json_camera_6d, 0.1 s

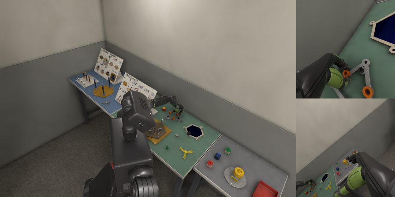R 250 470 652, -1 -36 93, 100 4 2, 96, tips 15 -12 123, 21 106 124, 4 106 125, -13 107 122, -28 104 102. L 275 145 1626, -12 79 60, -93 12 -34, 12, tips 15 -32 124, 24 -59 126, 6 -60 125, -10 -40 63, -21 -39 57. Base. Camera 1141, 4 -78 -63
{"right": {"position": [0.250, 0.470, 0.652], "rotation": [0.044, -0.934, -0.355, 0.999, 0.038, 0.023], "gripper": 0.096, "thumb": [0.015, -0.012, 0.123], "index": [0.021, 0.106, 0.124], "middle": [0.004, 0.106, 0.125], "ring": [-0.013, 0.107, 0.122], "little": [-0.028, 0.104, 0.102]}, "left": {"position": [0.275, 0.145, 1.626], "rotation": [0.342, 0.596, -0.727, -0.932, 0.118, -0.343], "gripper": 0.012, "thumb": [0.015, -0.032, 0.124], "index": [0.024, -0.059, 0.126], "middle": [0.006, -0.060, 0.125], "ring": [-0.010, -0.040, 0.063], "little": [-0.021, -0.039, 0.057]}, "base": [0.000, 0.000, 0.000]}

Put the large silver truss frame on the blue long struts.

{"right": {"position": [0.250, 0.470, 0.652], "rotation": [0.043, -0.934, -0.355, 0.999, 0.038, 0.023], "gripper": 0.096, "thumb": [0.015, -0.012, 0.123], "index": [0.021, 0.106, 0.124], "middle": [0.004, 0.106, 0.125], "ring": [-0.013, 0.107, 0.122], "little": [-0.028, 0.104, 0.102]}, "left": {"position": [0.276, 0.134, 1.617], "rotation": [0.342, 0.596, -0.726, -0.932, 0.117, -0.343], "gripper": 0.000, "thumb": [0.016, -0.048, 0.119], "index": [0.022, -0.049, 0.123], "middle": [0.006, -0.054, 0.122], "ring": [-0.010, -0.040, 0.061], "little": [-0.020, -0.040, 0.056]}, "base": [0.000, 0.000, 0.000]}
